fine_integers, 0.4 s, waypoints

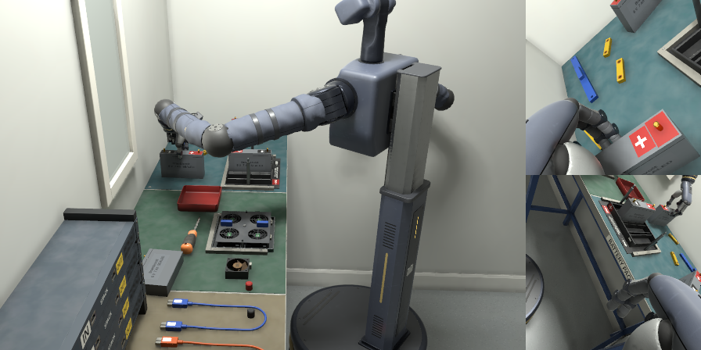R 273 -329 150, 0 0 -100, 27 96 0, 60, tips 15 10 124, 24 84 125, 6 85 125, -10 40 66, -21 39 60. L 585 332 91, -1 1 -100, -55 84 1, 28, tips 15 -25 124, 23 -68 125, 7 -68 125, -9 -40 59, -21 -40 53. Base. Camera -726 1514 874, 56 -70 -45, -78 -63 0
27261,-32932,15042,4217,31117,22,5982,1496,972,12444,2351,8441,12534,625,8465,12516,-994,4005,6649,-2148,3925,5982,58540,33191,9118,8936,-30053,-147,2777,1494,-2523,12421,2333,-6797,12519,659,-6802,12544,-945,-4045,5864,-2121,-3995,5332,0,0,0

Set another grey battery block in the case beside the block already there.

27266,-32863,15085,4215,31108,25,6010,1507,945,12445,2349,8457,12534,621,8421,12529,-1013,4056,6587,-2096,3918,5908,58075,32314,17346,9070,-30108,46,1273,1890,-6097,10931,2100,-4812,11844,553,-4849,11719,-1044,-4196,5574,-2131,-4133,5068,0,0,5
